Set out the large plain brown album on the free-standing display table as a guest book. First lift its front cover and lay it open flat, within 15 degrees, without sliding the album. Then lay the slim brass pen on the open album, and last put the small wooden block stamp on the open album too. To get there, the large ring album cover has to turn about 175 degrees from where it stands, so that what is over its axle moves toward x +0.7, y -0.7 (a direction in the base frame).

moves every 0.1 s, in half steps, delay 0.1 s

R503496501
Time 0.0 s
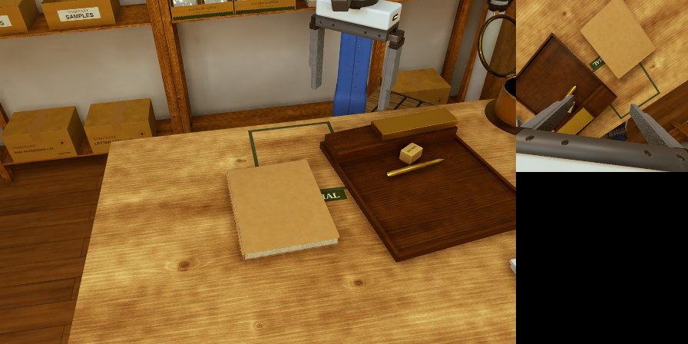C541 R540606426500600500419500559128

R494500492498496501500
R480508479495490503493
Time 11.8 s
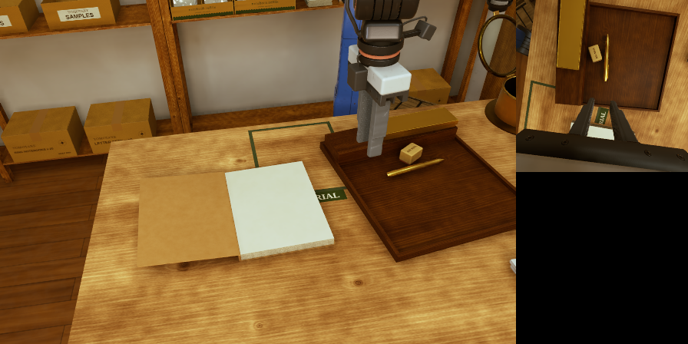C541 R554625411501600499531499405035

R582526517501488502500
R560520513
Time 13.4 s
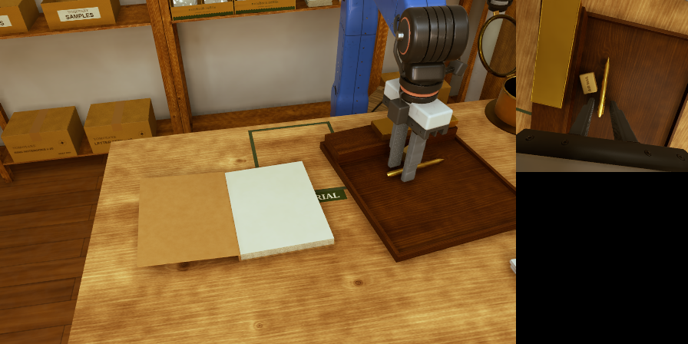C541 R568643413500600500536500407035

hold
hold
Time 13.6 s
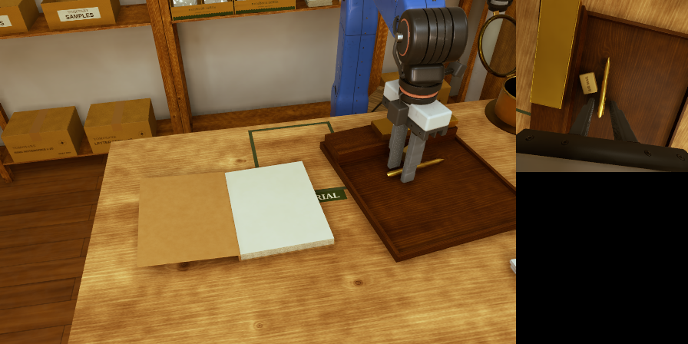C541 R568643414500600500536500407035

R501496502500500500465
hold
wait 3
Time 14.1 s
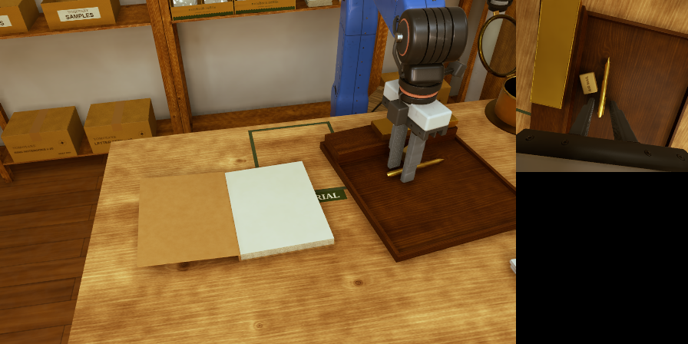C541 R568643414500600500536500407018

hold
hold
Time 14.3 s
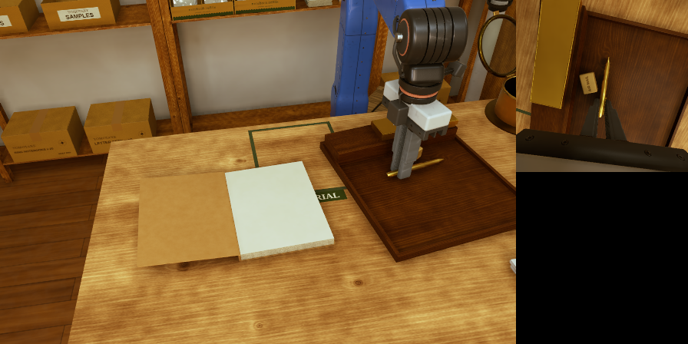C541 R568643414500600500536500407013

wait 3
R503482501
R503466501
R501456502
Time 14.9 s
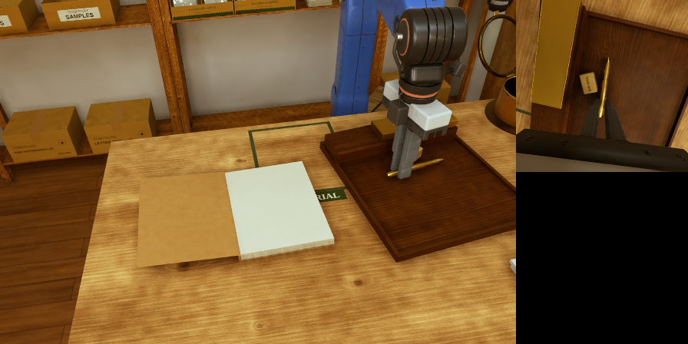C541 R568642414500600500536500407013

R500458500
R500472500
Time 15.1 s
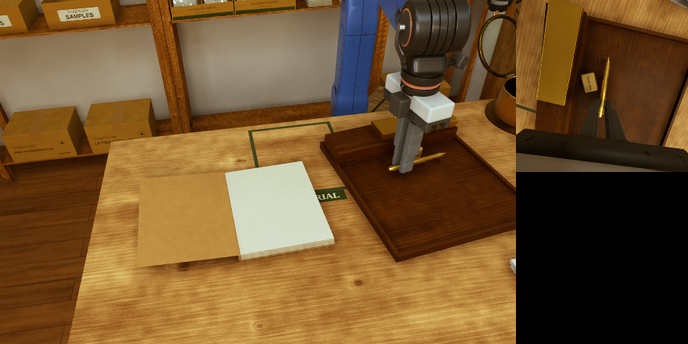C541 R568638414500600500536500407013

hold
hold
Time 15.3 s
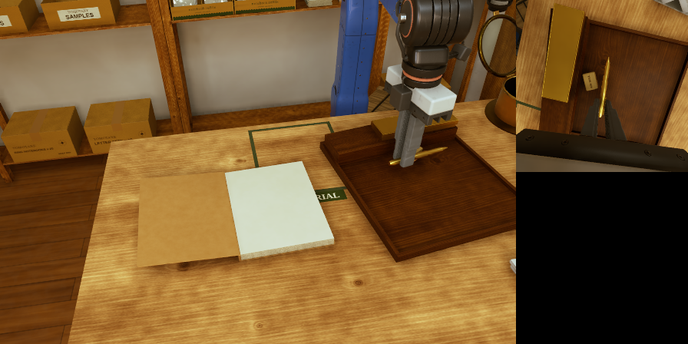C541 R568635413500600500536500407013

hold
R496478500
R487460496
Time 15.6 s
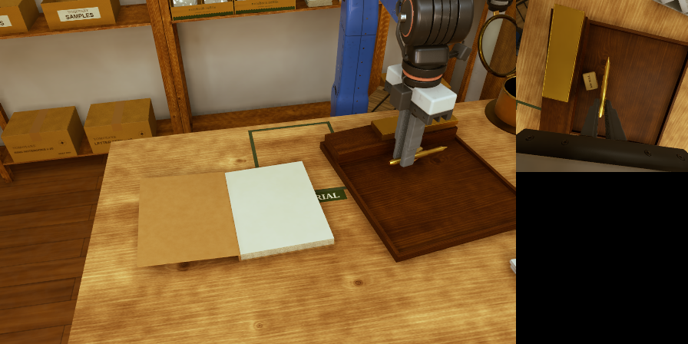C541 R568635413500600500536500407013

R457458486
R428470473500502500500
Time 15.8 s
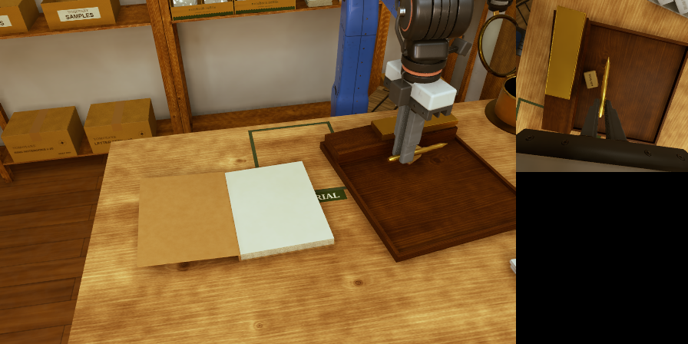C541 R566632413501600500536500407013

R405484467500506500500
R397492464501508502500
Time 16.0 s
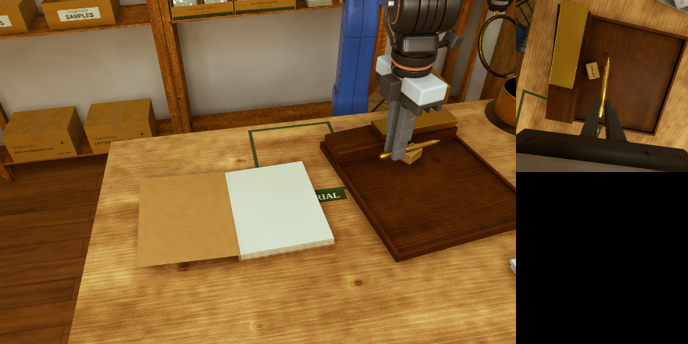C541 R560629410501600500536500407013

R394498463501510502500
R394498461499510503500
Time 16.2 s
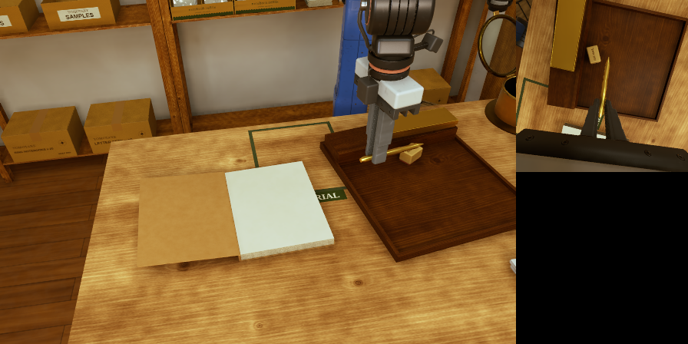C541 R547628405501600500533500405013

R394496461499510503500
R396496462499510503500
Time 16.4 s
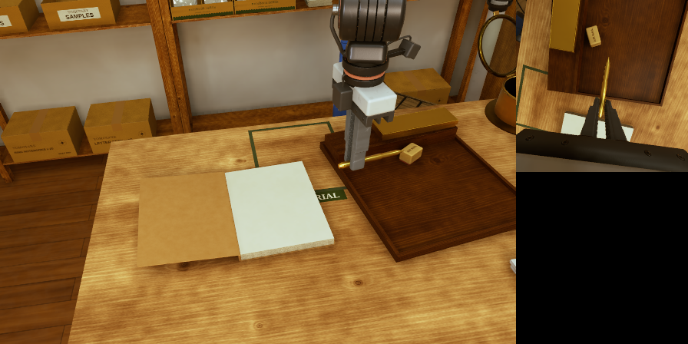C541 R536628401501600500529500404013

R396498462499510503500
R396498462499510503500
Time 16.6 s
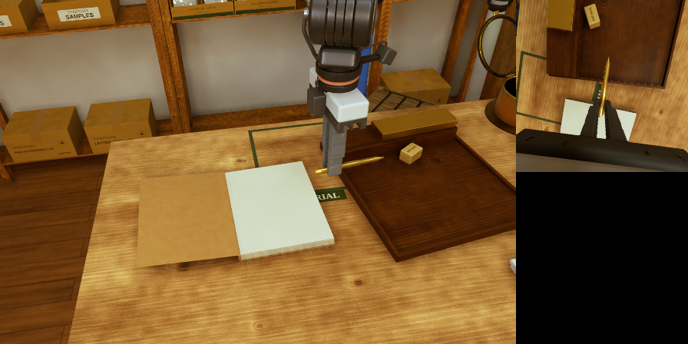C541 R526628397501600500526500403013

R394498461501508502500
R396502462
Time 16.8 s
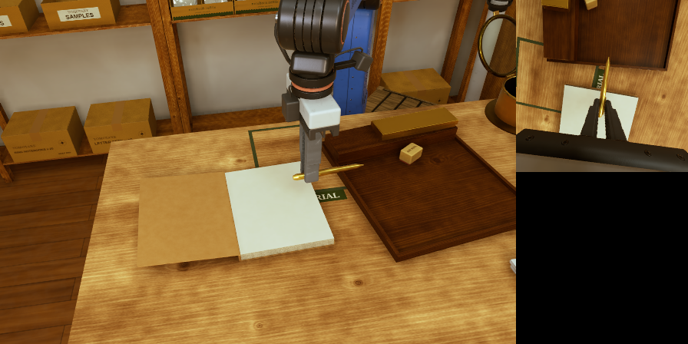C541 R518628394501600500523500403013

R410522467
R428544476
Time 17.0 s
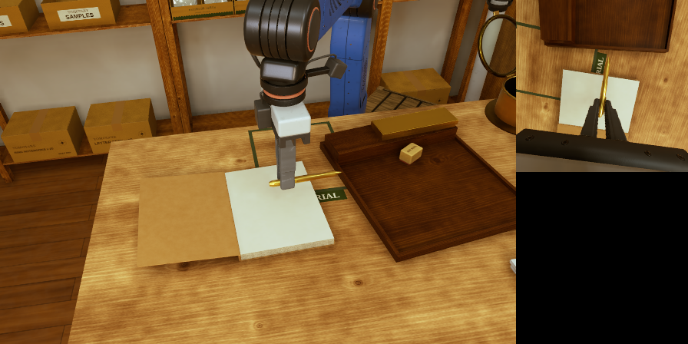C541 R507629390501600500521500402013

R457554486
R481550494
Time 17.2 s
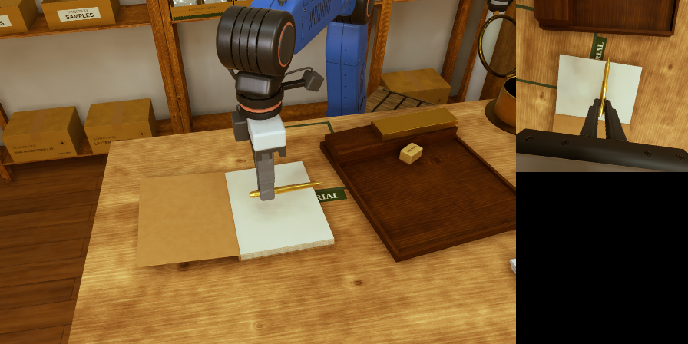C541 R500633387501600501521500402013

R500530500
R503514501498502501522
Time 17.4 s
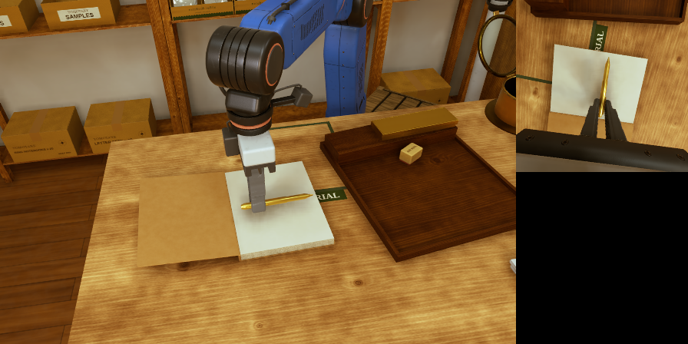C541 R497639386501600501521500402013

R503502501
hold
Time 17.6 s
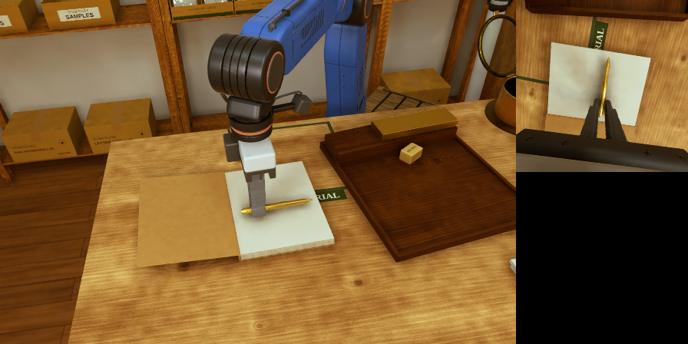C541 R497641386500600500521500402013

hold
hold
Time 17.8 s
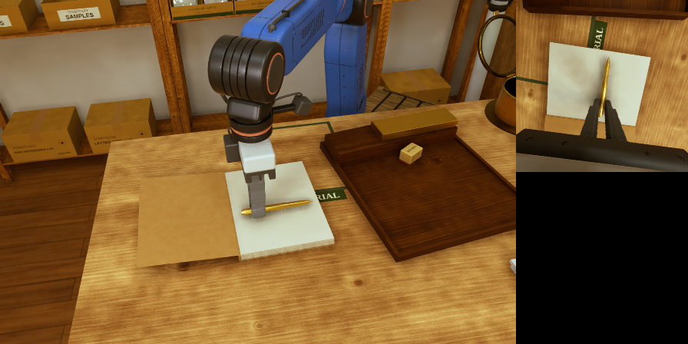C541 R497641386500600500521500402035

hold
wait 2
R503476501
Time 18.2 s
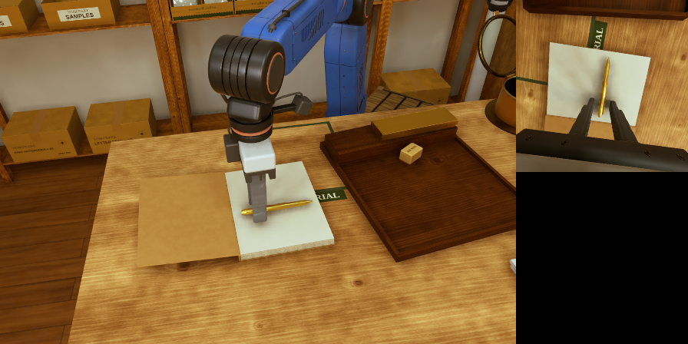C541 R497641386500600500521500402035

R505452502
R517426507500502500500
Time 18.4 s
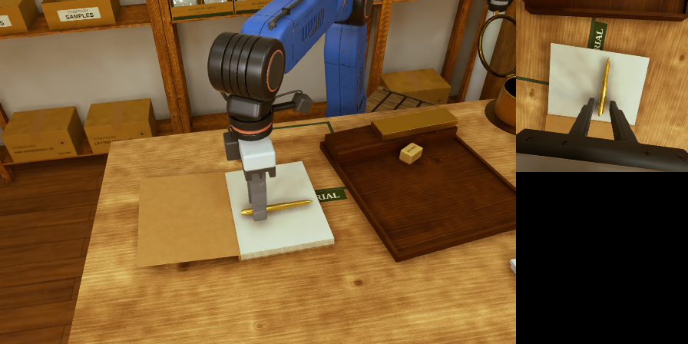C541 R497638386500600500521500402035

R533418517500506500504
R562434530500518500500
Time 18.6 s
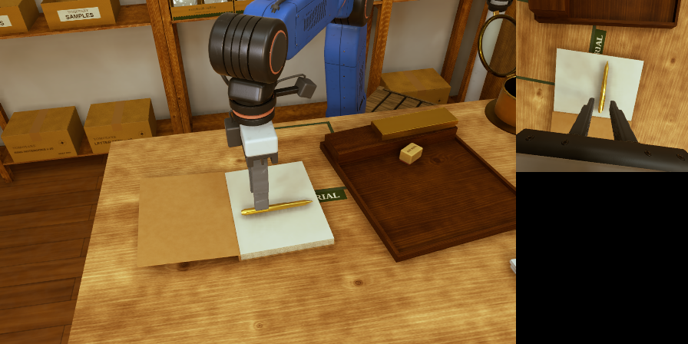C541 R499631387500600500520500402035

R584464539500528500510
R593486543500536500500
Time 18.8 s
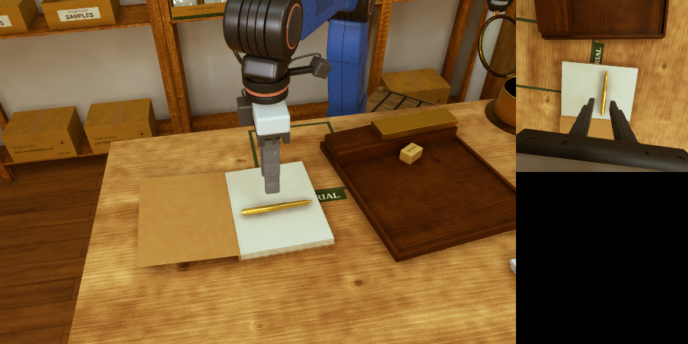C541 R508625391500600500510500400045

R590494542500538500505
R588496541500540500500
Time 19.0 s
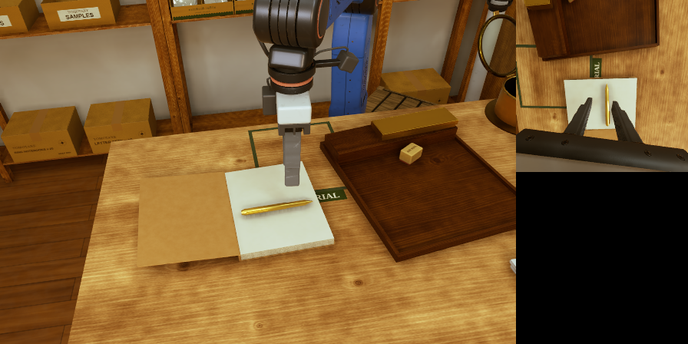C541 R515625394500600499500499400050

R589496539502540499505
R588496541502540499500
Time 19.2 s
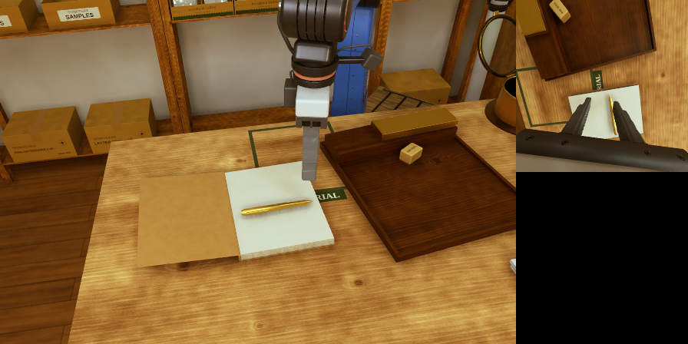C541 R523625398499600499486499401055

R587498539502540499503
R588496541499538498500
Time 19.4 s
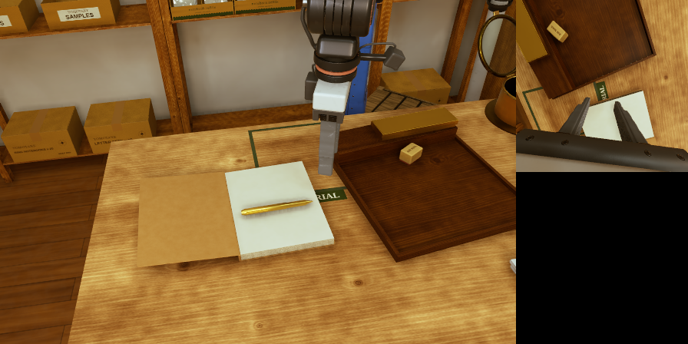C541 R532625402499600500473500404058

R587496539499538498500
R588498541499540498500
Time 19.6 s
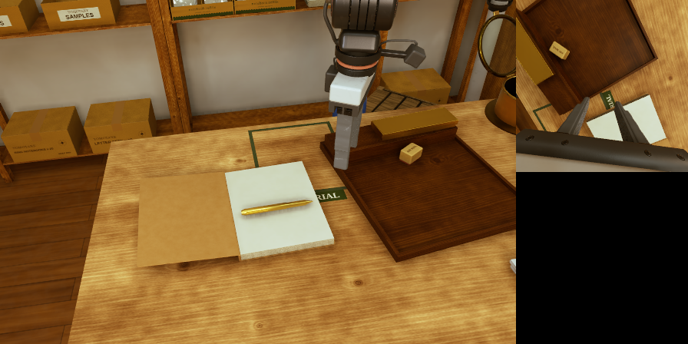C541 R540625406500600500460500408058

R587502539500540500500
R589504540500540500500
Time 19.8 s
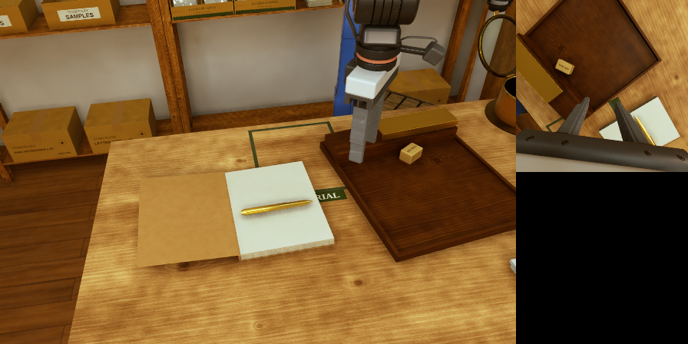C541 R549625411500600500447499415058

R591506539501538497500
R593508543501532497500
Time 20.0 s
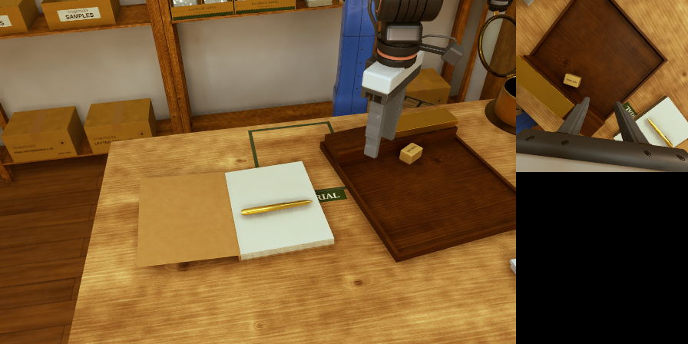C541 R560626416499600500434499425058

R590512542501524497500
R577512538
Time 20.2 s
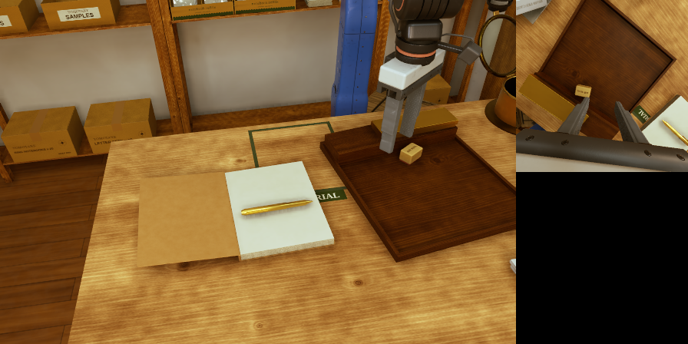C541 R566627419499600500429499430058

R555508526499506498500
R531504513
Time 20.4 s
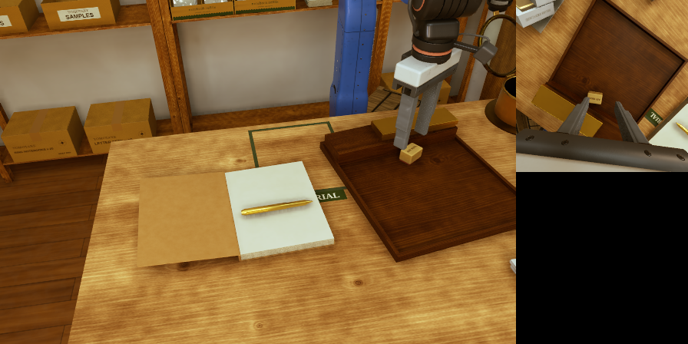C541 R573629423500600500426500433058

hold
R503498501502498499500
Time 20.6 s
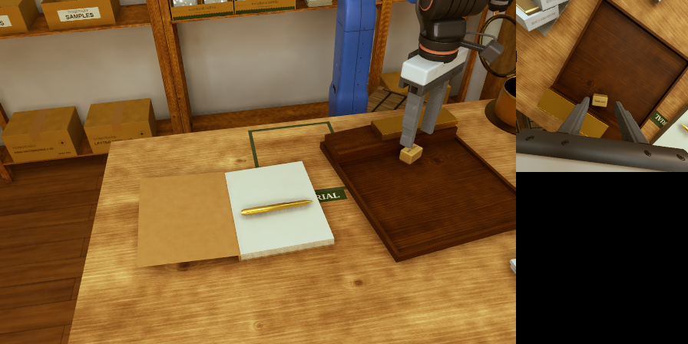C541 R576629424500600499426499433058

hold
hold
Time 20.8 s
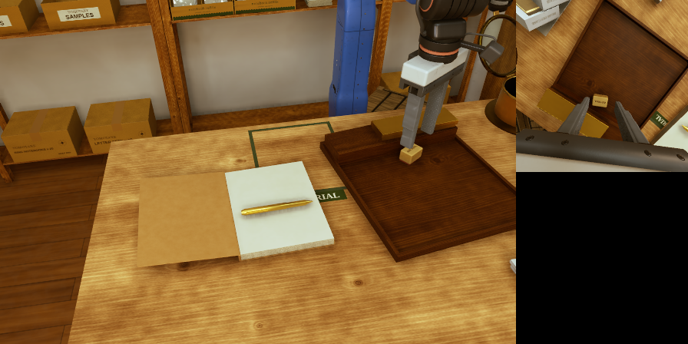C541 R576629424500600500426500433058

R504518504500502500500
R505538506
